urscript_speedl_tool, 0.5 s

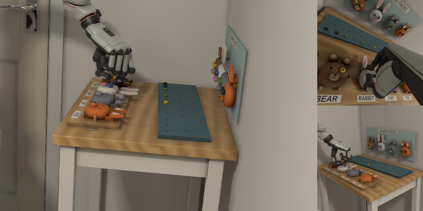R -117 419 1684, -1 100 0, 92 1 -38, 4, tips 25 48 155, 25 85 157, 9 61 102, -14 57 90, -30 55 82. Base. Camera 460, 2 28 96, 100 -8 0

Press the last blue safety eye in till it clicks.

speedl(in_tool([-0.005, -0.006, -0.001, -0.02, 0.01, -0.02]), a=5)
rq_move(255)
set_thumb([0.000, 0.010, 0.000])
set_index([0.003, -0.015, 0.000])
set_middle([0.000, 0.001, 0.006])
set_ring([0.000, 0.000, 0.004])
set_little([0.001, 0.000, 0.005])
set_base([0.000, 0.000, 0.000])
